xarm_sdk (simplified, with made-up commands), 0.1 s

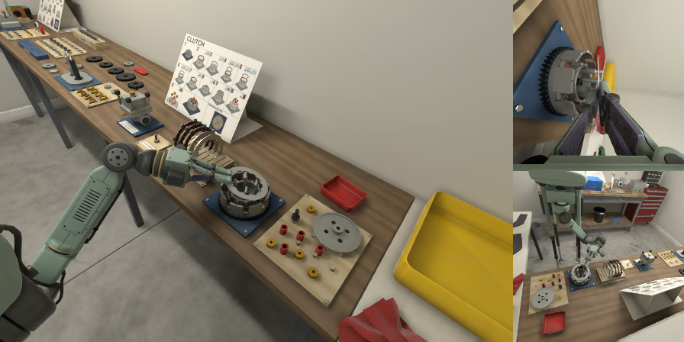R 648 146 99, 78 -58 -25, 20 -15 97, 2. Base. Camera 378 -246 547, 52 54 -66, 76 -64 8
arm.set_servo_cartesian([647.5, 146.2, 98.6, 104.6, 0.1, 53.4])
arm.set_gripper_position(12)
base.move(0.0, 0.0, 0.0)

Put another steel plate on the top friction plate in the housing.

arm.set_servo_cartesian([647.5, 146.3, 85.0, 104.7, 0.1, 53.4])
arm.set_gripper_position(0)
base.move(0.1, 0.0, 0.0)
